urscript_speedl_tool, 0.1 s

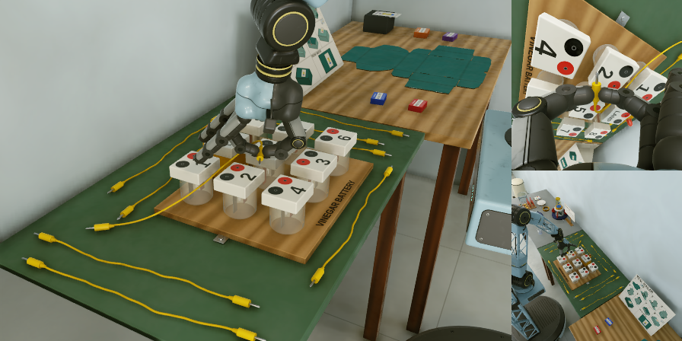R 7 445 842, -12 97 23, -99 -13 4, 4, tips 0 -16 157, 30 108 170, 0 12 160, -30 108 170. Base. Camera 598, 0 50 87, 100 0 0

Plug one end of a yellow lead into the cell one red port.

speedl(in_tool([-0.194, 0.081, 0.053, 0.24, -0.72, 0.95]), a=5)
rq_move(255)
set_thumb([0.000, 0.000, 0.000])
set_index([0.000, 0.000, 0.000])
set_middle([0.000, 0.000, 0.000])
set_ring([0.000, 0.000, 0.000])
set_base([0.000, 0.000, 0.00])
